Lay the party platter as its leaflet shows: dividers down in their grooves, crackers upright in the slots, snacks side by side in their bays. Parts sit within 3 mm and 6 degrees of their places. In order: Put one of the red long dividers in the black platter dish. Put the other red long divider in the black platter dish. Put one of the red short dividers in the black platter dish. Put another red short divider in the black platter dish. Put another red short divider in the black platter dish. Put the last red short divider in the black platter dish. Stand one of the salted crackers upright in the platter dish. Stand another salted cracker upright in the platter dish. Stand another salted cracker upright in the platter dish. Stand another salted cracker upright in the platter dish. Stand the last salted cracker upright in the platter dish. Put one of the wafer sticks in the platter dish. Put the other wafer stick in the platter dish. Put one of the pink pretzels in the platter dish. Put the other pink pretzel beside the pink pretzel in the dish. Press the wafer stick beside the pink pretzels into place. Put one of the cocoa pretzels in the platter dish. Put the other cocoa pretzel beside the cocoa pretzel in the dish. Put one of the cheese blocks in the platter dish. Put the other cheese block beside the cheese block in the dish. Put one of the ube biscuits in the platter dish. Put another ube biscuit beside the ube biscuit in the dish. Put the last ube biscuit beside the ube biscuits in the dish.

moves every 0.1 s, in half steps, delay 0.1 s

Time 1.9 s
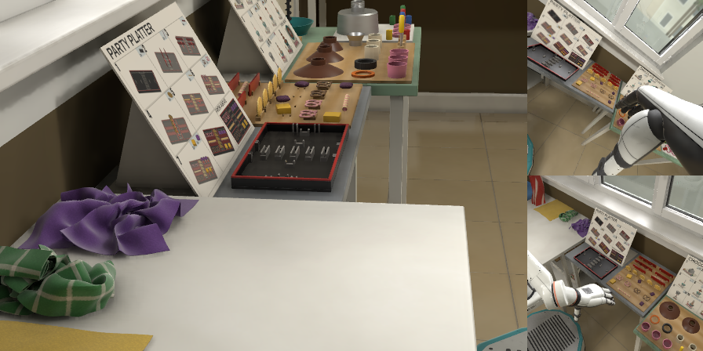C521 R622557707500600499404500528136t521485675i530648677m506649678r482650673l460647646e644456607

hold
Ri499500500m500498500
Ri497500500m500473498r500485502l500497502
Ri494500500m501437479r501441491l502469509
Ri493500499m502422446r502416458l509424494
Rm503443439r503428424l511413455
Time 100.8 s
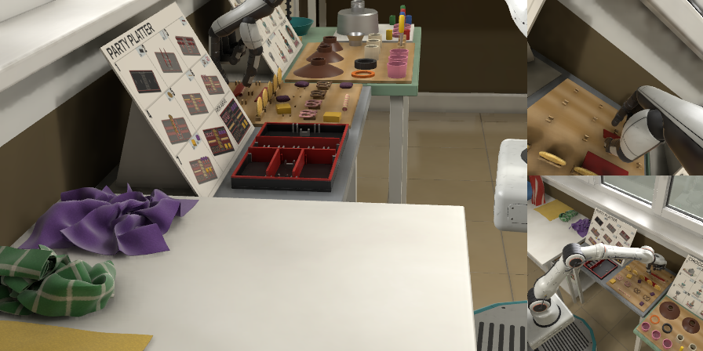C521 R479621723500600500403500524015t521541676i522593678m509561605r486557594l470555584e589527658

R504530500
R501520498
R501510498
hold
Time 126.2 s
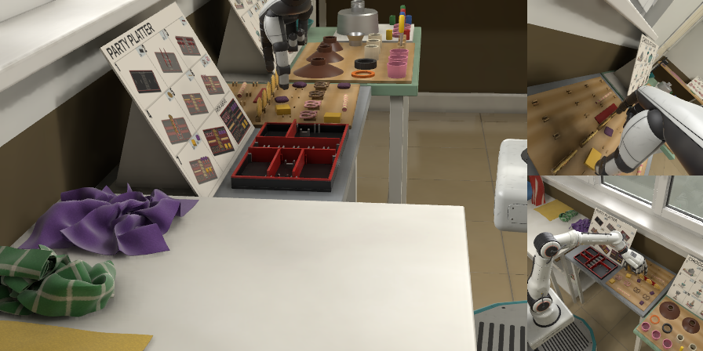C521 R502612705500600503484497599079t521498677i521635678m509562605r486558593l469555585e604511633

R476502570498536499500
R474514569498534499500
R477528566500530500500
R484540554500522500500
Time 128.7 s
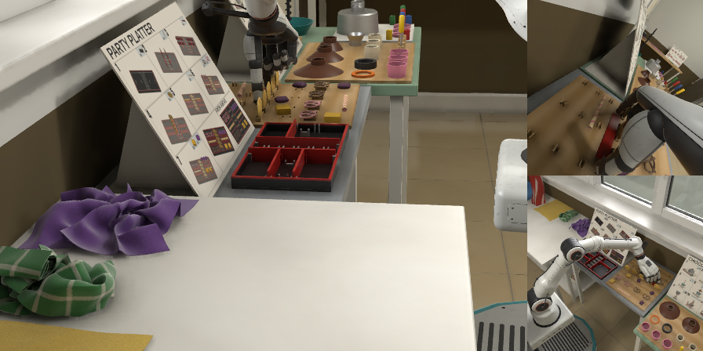C521 R495627726501600500517499599079t521498677i521635678m509562605r486558593l469555585e581529648

hold
hold
Rt500507501i500494501m500500498r500500498l501500498
Rt501513501i501488501m500500495r500500496l501501496
Rt501510501i501491501r500500496
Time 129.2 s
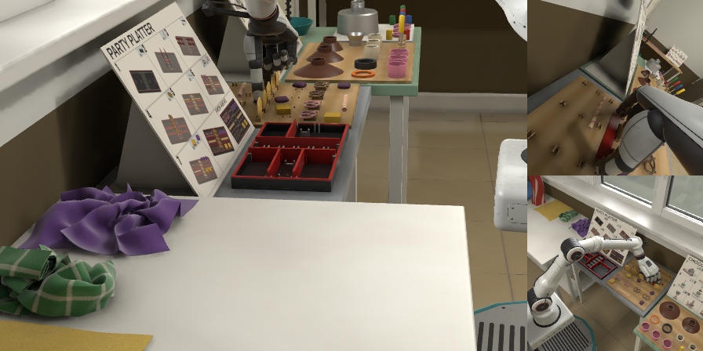C521 R495627727500600500517500599077t521499677i521633679m509562604r486558593l470555584e581529648

Rt500504500i500497500m500500495r500500496l501501496
Rt500499500i500502500m500500496r500500496l501501497
Rm500500496r500501496l500501497
Rm500501498
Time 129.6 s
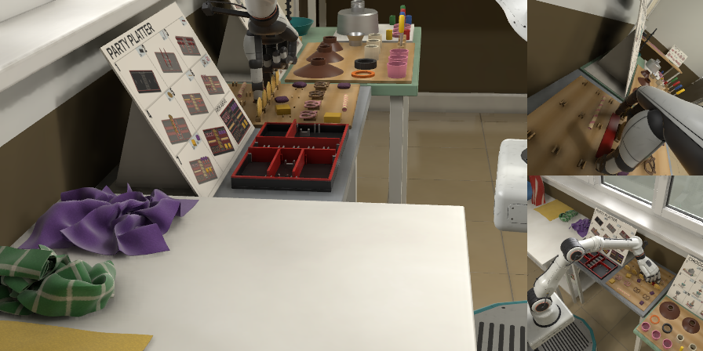C521 R495627727500600500517500599072t521503677i521630679m509562598r486558587l470557579e581529648

Rt500501500i500499500m500501500r500501500
Rm500500501l500499501
hold
Rm500500501
Rm500500501
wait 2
R501490498
R497480498
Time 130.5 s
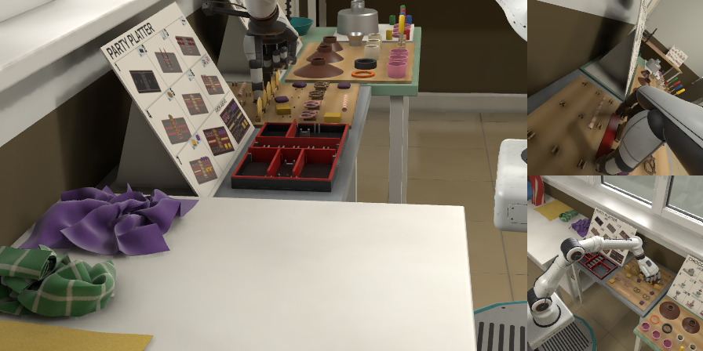C521 R495627727500600500517500599073t521502677i521631679m509562598r486559587l469556578e581529648

R481480493
R463488488500498500500
R450494485t500499499i500501499m500500508r500498507l501499506
R447496483t500502499i500499499
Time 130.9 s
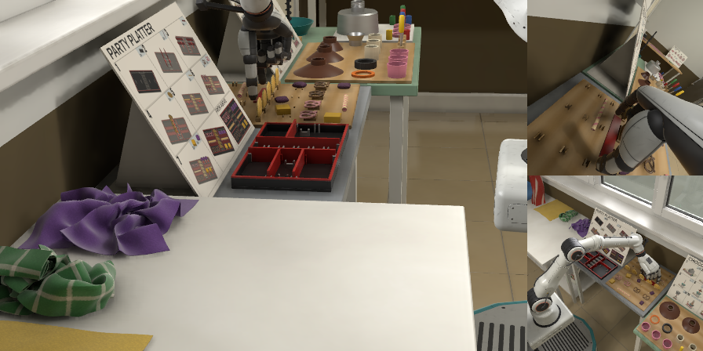C521 R490624725500600500517500599072t521503677i521630679m509562598r486559587l469556578e579530648

R445498481500498500500t500503499i500498499m500500506
R449500484t500501500i500499500
R458502487t500505501i500496501m500500498r500501498l500500499
R470504490t500501500i500498500m500499500r499500500l500500501
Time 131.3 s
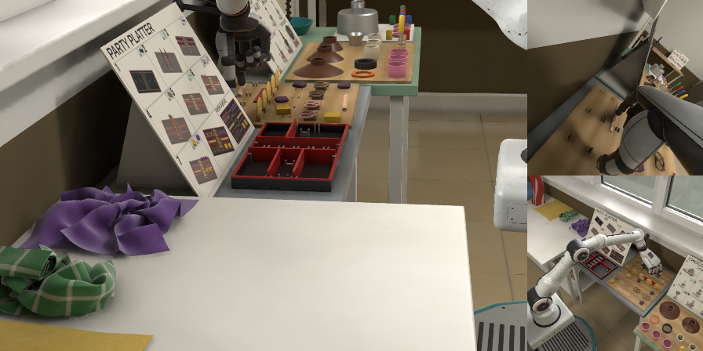C521 R478624722501600500516500599068t521505676i522628678m509562606r486557593l470555584e571539648

R486504496i500498500m500500501
Rt500499500m500500501l500500501
Rr500500501
R502496501
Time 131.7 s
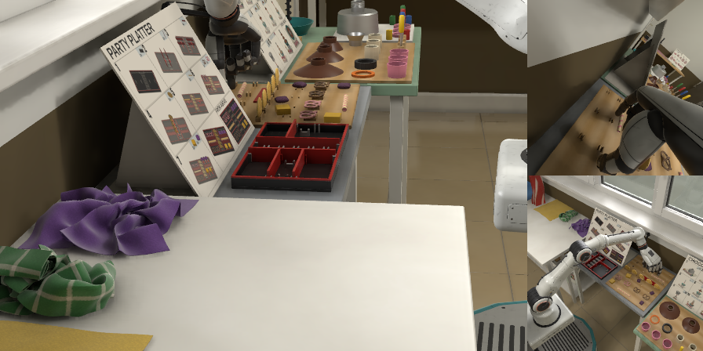C521 R474626720501600500516500599066t521507676i522626678m509562606r485557593l469555585e568542648

hold
hold
R508486498t500502500i500498500
R514476497t500508500i500492500
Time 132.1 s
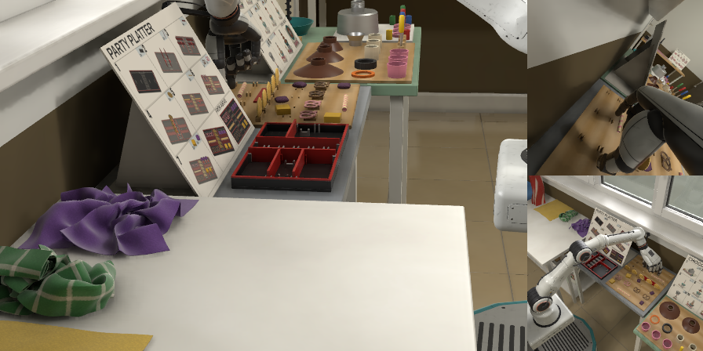C521 R474625721501600500516500599066t521506677i522626678m509562606r486557594l469555585e568542648

R518476497t500511500i500488500
R519488496t500511500i500488500
R514492497t500510500i500488500
Rt500510500i500488500
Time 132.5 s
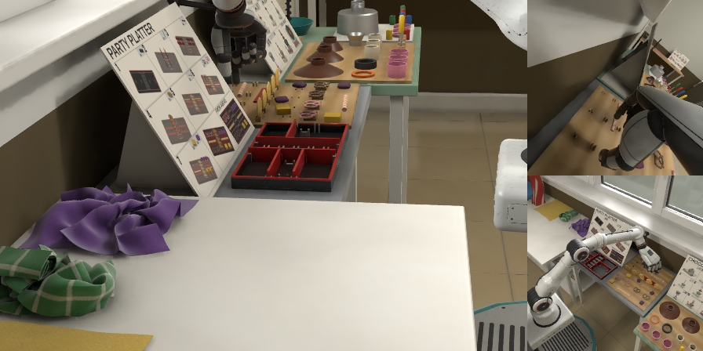C521 R478621720501600500516500599049t522518677i522613678m509562606r486557594l469555585e571538647

R502498501t500509500i500488500
Rt500509500i500488500
Rt500510500i500495500
Rt500500499
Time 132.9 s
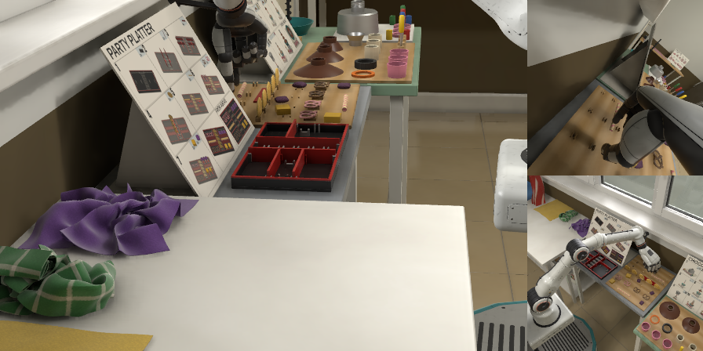C521 R478621720501600500516500599030t521529677i522599678m509562605r486557594l469555585e571537647

Rt500506499i500492499m500500498r500501498l501500498
Rt500502500i500497500m500501500r500501500l501500500
Rm500500501
Rt500499500r500500501
